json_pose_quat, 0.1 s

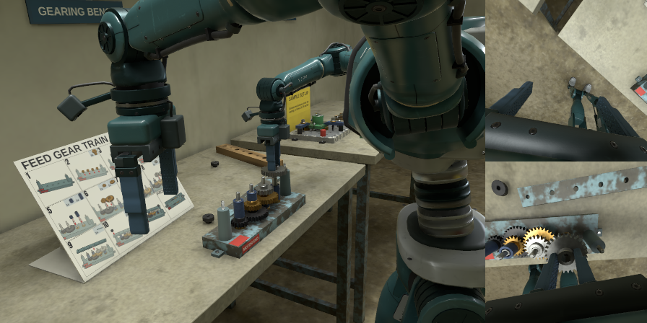R 375 -229 143, 0 -1 -100, -11 -99 1, 27. L 370 380 291, 0 0 -100, 19 -98 0, 110. Base. Camera 97 792 492, 32 -90 -30, -94 -32 -6
{"right": {"position": [0.375, -0.229, 0.143], "rotation": [0.003, 0.999, -0.054, 0.000], "gripper": 0.027}, "left": {"position": [0.370, 0.380, 0.291], "rotation": [0.001, -0.995, -0.098, 0.000], "gripper": 0.110}, "base": [0.000, 0.000, 0.000]}

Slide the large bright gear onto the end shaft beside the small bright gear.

{"right": {"position": [0.374, -0.230, 0.132], "rotation": [0.003, 0.999, -0.054, -0.001], "gripper": 0.000}, "left": {"position": [0.370, 0.380, 0.290]}}
